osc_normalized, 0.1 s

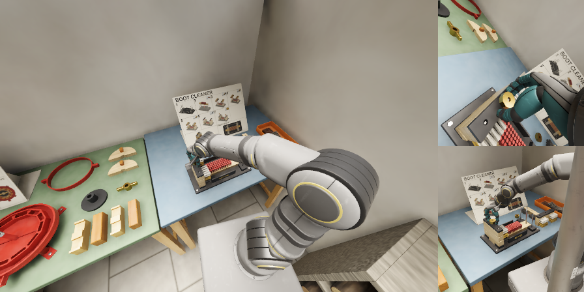R 414 153 142, -1 0 -100, 92 39 -1, 39, tips 13 14 104, 20 65 106, 6 65 106. Base. Camera 16 141 658, 66 -16 -74, -23 -97 0

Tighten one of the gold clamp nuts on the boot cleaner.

[-0.001, 0.005, 0.003, -0.004, 0.005, 0.264, 0.04, 0.000, 0.000, 0.000, 0.000, 0.000, 0.000, 0.000, 0.000, 0.000, 0.000, 0.000, 0.000]
